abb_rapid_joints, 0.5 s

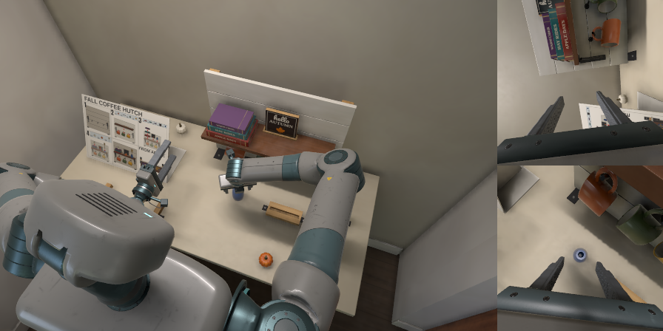R joints 80 8 -119 94 56 -54 73, 578 67 110, 27 16 -95, 51 -86 0, 78. L joints 36 61 -95 120 -61 -76 28, 568 330 249, 100 0 0, 0 0 -100, 80. Torso joints 844. Base. Camera 13 -217 1200, 52 22 -83, 36 -93 -2
T_ROB_R: MoveAbsJ [79.7,7.6,-118.9,94.2,55.8,-54.3,73.4], vmax, fine, tool0;
T_ROB_R: g_MoveTo 78.2;
T_ROB_L: MoveAbsJ [36.3,61.0,-94.6,119.9,-61.1,-75.9,28.2], vmax, fine, tool0;
T_ROB_L: g_MoveTo 80.1;
Set_torso [843.6];
Set_base [0.0,0.0,0.0];

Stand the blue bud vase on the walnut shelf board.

T_ROB_R: MoveAbsJ [73.7,3.8,-120.9,81.9,55.4,-48.6,68.9], vmax, fine, tool0;
T_ROB_L: MoveAbsJ [36.3,61.0,-94.6,119.9,-61.1,-76.0,28.1], vmax, fine, tool0;
